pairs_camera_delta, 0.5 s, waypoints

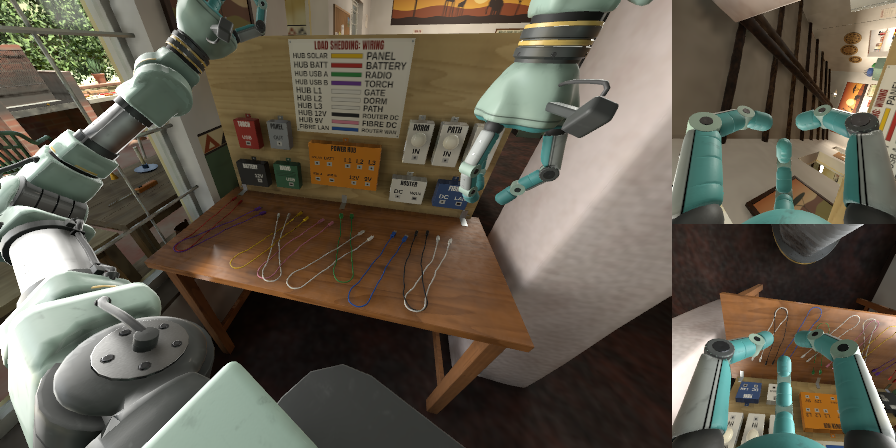R 214 -49 321, 0 79 61, -81 -36 47, 29, tips 0 -23 146, 20 11 147, -20 11 147. L -156 -428 385, 60 -80 -2, 73 53 43, 29, tips 0 23 133, 20 -11 132, -19 -11 132. Base. Head 36 38. Camera 604, 0 -79 -62

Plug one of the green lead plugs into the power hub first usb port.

R: position x=+0 y=+0 z=-1 grip=+1 thumb thumb_x=+0 thumb_y=+0 thumb_z=+0 index index_x=+0 index_y=+0 index_z=+0 middle middle_x=+0 middle_y=+0 middle_z=+0 | L: position x=-20 y=+12 z=+9 rotation rx=-12.4 ry=-10.9 rz=+9.7 thumb thumb_x=+0 thumb_y=+0 thumb_z=+0 index index_x=+0 index_y=+0 index_z=+1 middle middle_x=+0 middle_y=+0 middle_z=+1
